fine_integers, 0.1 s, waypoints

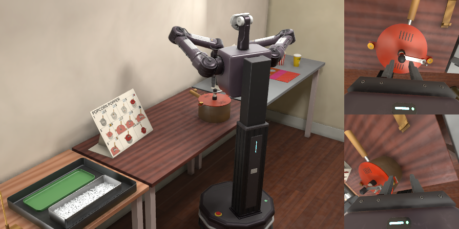R 406 -156 961, -12 40 -91, 0 -92 -40, 45. L 314 32 1018, 0 0 -100, 45 -89 0, 40. Base. Camera -2175 1415 2146, 83 -36 -43, -39 -92 0
40553,-15579,96051,-27271,-326,1578,4512,31384,3168,101846,-30524,-7240,5,3957,0,0,0

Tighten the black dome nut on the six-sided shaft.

40192,-15120,96100,-26507,-2369,1360,4512,31476,3168,101901,-30534,-7219,2,3957,-31,-27,2
